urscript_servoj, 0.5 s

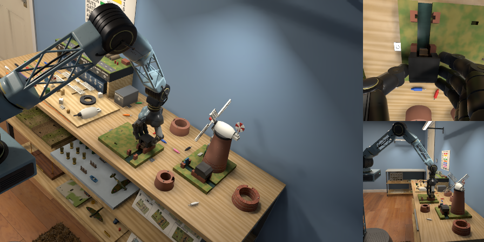R joints 26 49 21 98 -22 37 -84, 740 -126 85, 0 4 -100, 2 100 4, 51, tips 0 -38 176, 30 36 178, 0 36 178, -30 36 178. Torso joints 578. Base. Camera -250 -865 1106, 70 41 -58, 60 -78 18
servoj([0.4591, 0.8615, 0.3585, 1.7118, -0.3844, 0.6441, -1.4600])
rq_move(170)
set_thumb([0.000, -0.038, 0.176])
set_index([0.030, 0.036, 0.178])
set_middle([0.000, 0.036, 0.178])
set_ring([-0.030, 0.036, 0.178])
set_torso([0.578])
set_base([0.000, 0.000, 0.0000])

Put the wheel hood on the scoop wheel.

servoj([0.4575, 0.8684, 0.3560, 1.7107, -0.3867, 0.6381, -1.4590])
rq_move(193)
set_thumb([0.000, -0.037, 0.176])
